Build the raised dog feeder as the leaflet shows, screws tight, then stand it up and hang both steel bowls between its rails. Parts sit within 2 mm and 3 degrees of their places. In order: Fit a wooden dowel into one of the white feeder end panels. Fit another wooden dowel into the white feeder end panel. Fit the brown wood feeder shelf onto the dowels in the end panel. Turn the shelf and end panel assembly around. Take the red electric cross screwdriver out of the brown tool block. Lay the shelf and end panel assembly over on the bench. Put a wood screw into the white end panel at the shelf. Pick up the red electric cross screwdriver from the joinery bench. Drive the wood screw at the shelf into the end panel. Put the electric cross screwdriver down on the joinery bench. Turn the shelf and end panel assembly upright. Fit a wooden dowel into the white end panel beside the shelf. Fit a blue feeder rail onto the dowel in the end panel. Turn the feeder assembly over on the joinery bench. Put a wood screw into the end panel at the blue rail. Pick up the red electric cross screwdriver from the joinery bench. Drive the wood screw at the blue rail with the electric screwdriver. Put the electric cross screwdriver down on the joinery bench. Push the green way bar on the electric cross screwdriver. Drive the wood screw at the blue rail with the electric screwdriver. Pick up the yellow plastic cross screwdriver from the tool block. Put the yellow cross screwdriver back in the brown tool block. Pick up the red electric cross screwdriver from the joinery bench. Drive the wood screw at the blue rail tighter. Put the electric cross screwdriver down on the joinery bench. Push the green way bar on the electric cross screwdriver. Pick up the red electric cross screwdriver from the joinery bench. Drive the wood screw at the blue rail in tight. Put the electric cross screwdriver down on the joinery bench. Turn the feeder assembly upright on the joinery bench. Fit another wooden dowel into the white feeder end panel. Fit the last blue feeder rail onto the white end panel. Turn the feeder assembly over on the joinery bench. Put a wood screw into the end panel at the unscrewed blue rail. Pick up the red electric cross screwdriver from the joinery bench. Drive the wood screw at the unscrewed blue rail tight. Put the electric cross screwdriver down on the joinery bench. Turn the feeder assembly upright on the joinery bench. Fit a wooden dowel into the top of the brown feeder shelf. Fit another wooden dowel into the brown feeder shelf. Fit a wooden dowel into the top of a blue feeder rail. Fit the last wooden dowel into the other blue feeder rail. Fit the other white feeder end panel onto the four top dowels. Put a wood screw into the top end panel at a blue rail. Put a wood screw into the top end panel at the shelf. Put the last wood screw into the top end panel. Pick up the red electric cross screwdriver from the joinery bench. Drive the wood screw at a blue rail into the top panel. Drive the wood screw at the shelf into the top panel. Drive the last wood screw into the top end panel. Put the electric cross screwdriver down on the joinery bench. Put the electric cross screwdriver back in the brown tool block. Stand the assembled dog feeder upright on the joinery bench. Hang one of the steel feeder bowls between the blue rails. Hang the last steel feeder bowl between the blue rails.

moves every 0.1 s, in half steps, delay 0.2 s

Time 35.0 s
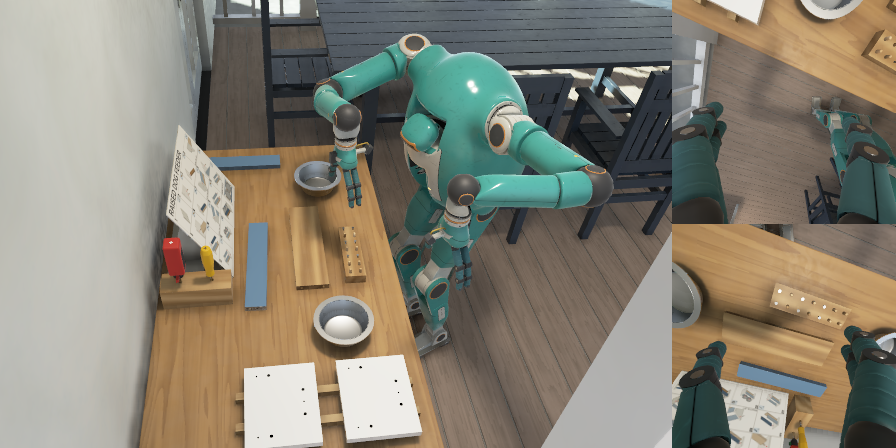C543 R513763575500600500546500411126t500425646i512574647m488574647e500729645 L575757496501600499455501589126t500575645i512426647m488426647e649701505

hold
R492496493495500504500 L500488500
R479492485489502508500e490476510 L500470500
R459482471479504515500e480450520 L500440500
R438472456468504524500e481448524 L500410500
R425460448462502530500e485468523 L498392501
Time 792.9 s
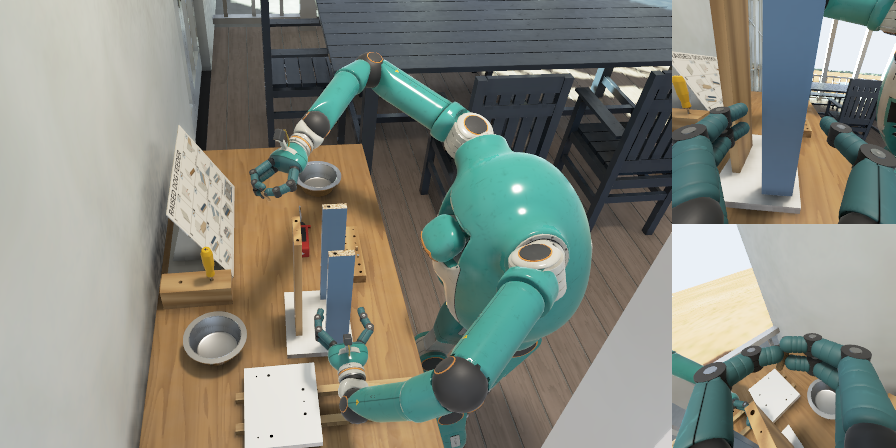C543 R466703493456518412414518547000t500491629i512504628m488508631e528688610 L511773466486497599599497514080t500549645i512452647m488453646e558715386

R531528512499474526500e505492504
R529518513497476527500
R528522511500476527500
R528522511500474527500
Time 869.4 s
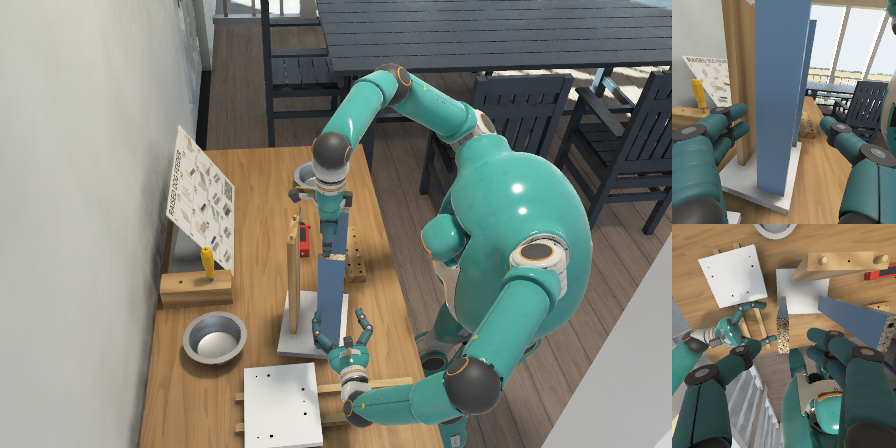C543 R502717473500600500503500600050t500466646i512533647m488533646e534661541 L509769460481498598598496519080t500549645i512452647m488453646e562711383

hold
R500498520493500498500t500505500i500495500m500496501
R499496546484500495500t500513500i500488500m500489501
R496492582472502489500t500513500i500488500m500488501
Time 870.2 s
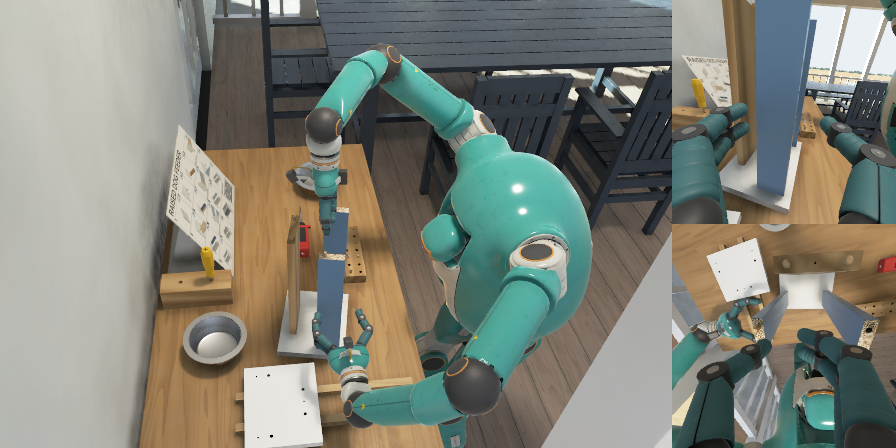C543 R501715489507598481505519598025t500479646i512521647m488522647e530659568 L509769460481498598598496519080t500549645i512452647m488453646e562711383

R520536609502488493500t500502500i500499500m500499500e522524591
R529554603518484497500t500505498i500497499m500496499e523512562
R533562600526484498500t500497501i500501501m500500501e520510547
R534568597530482500500e516514543
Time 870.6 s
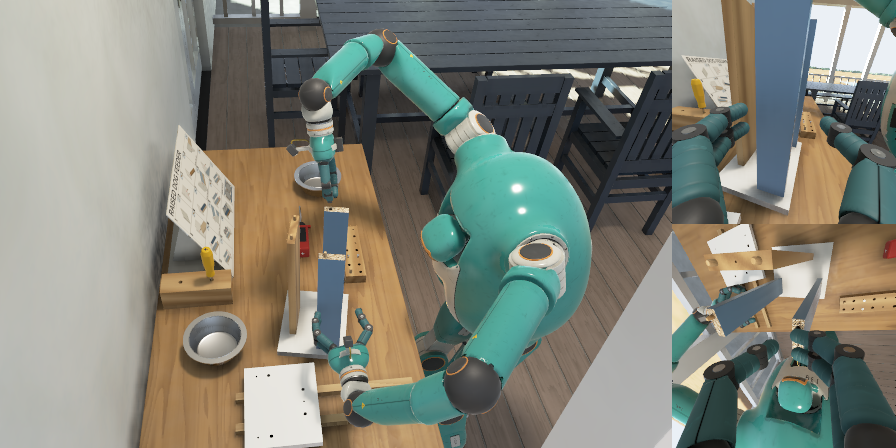C543 R503719515517593467504533594011t500486644i512515646m488515646e533666598 L509769460481498598598496519080t500549645i512452647m488453646e562711383

R532570591528482501500e514514537
R530578572524482505500e511514529
R529594546518482507500e499518516
R523608515510480510500e484524502
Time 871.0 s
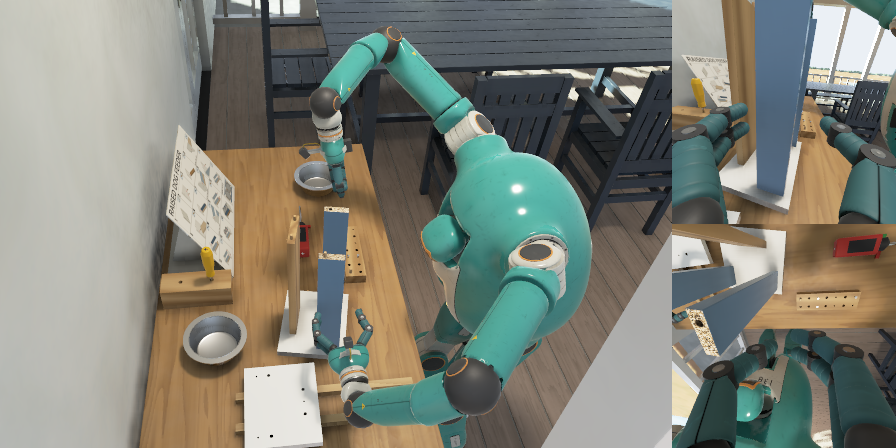C543 R510733536519597487491514599014t500484645i512516647m488515647e537669608 L509769460481498598598496519080t500549645i512452647m488453646e562711383

R519620496504480509500e469532488
R519624486501480512500e463534477
R518622484499482513500e460538470
R520622483499482513500e457542465
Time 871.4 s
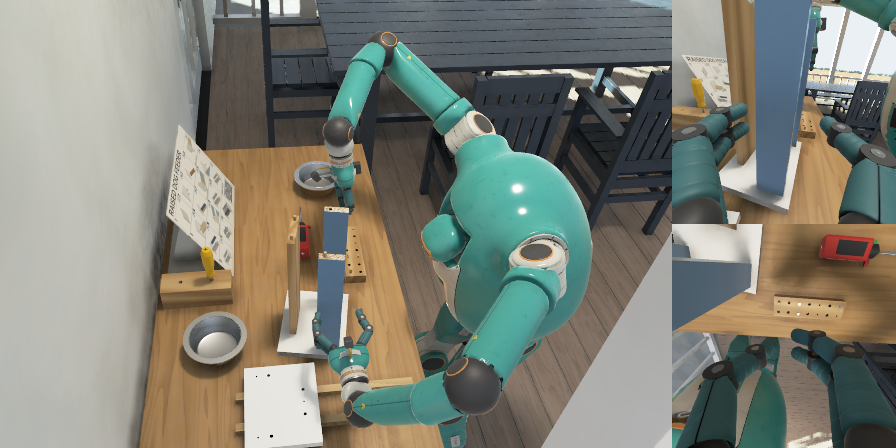C543 R515756542514599498476505597015t500484645i512516647m488515647e534674608 L509769460481498598598496519080t500549645i512452647m488453646e562711383

R519622486501482512500e453550460
R515602487501484512500e460548462
R513580488499488508500e469542468
R510554493499492506500
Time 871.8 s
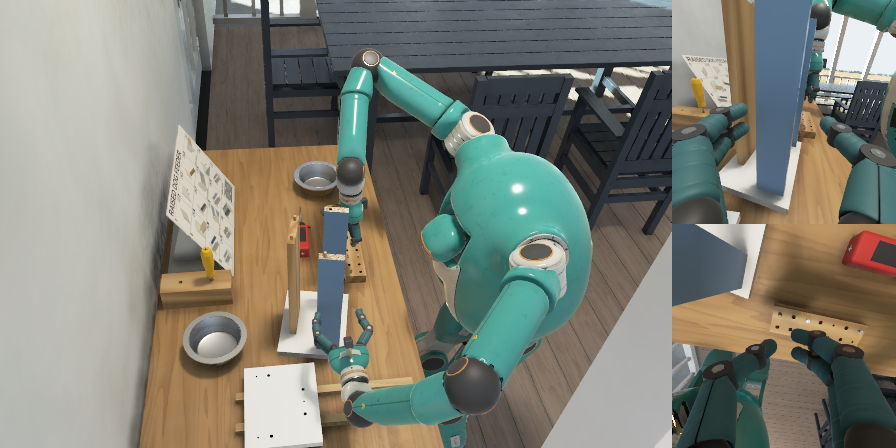C543 R519783538505600500463502593015t500484645i512516647m488515647e524683601 L509769460481498598598496519080t500549645i512452647m488453646e562711383

R505532496499496506500
R502516499500498503500
R500508500
hold
